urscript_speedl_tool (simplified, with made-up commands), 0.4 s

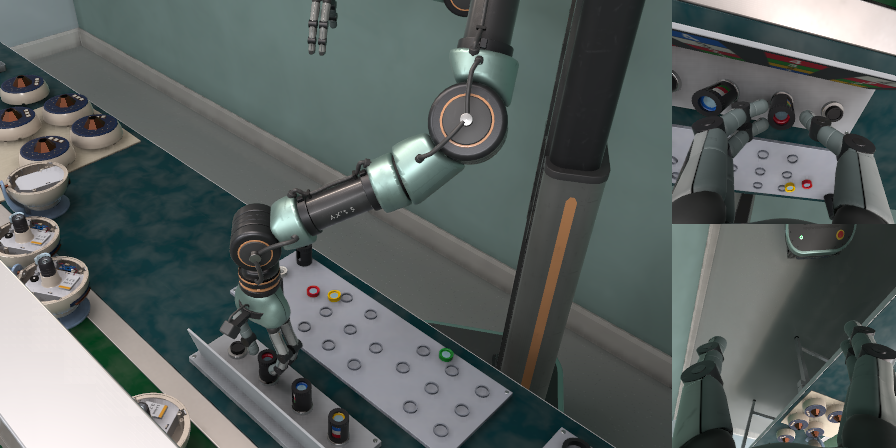R -20 627 1512, 0 100 0, -23 0 -97, 126, tips 0 -75 146, 12 74 147, -12 74 147. L -104 835 758, 0 100 1, -81 0 59, 34, tips 0 26 145, 12 -25 146, -12 -25 146. Base. Camera 893, 0 61 79, 100 -1 0

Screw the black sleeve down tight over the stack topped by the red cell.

right: speedl(in_tool([0.000, 0.000, 0.000, 0.00, 0.00, 0.00]), a=5)
right: rq_move(0)
right: set_thumb([0.000, 0.000, 0.000])
right: set_index([0.000, 0.000, 0.000])
right: set_middle([0.000, 0.000, 0.000])
left: speedl(in_tool([0.004, -0.001, -0.002, 0.00, 0.00, -0.92]), a=5)
left: rq_move(187)
left: set_thumb([0.000, 0.000, 0.000])
left: set_index([0.000, 0.000, 0.000])
left: set_middle([0.000, 0.000, 0.000])
set_base([0.000, 0.000, 0.000])
